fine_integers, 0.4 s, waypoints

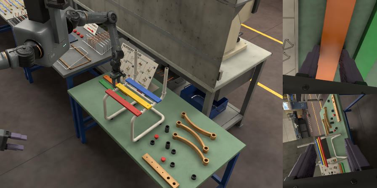R 283 -648 438, 75 50 -43, -28 -34 -90, 56. L 287 412 21, 0 0 -100, -44 -90 0, 40. Base. Camera 1133 -1313 1593, -25 71 -66, 93 36 3
28333,-64816,43757,-18960,8690,-6956,5621,28665,41169,2123,-30575,7029,-34,3971,0,0,0

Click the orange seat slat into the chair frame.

28337,-64770,43802,-18960,8690,-6956,5621,28436,40034,7524,-30676,7019,79,0,15,-15,3
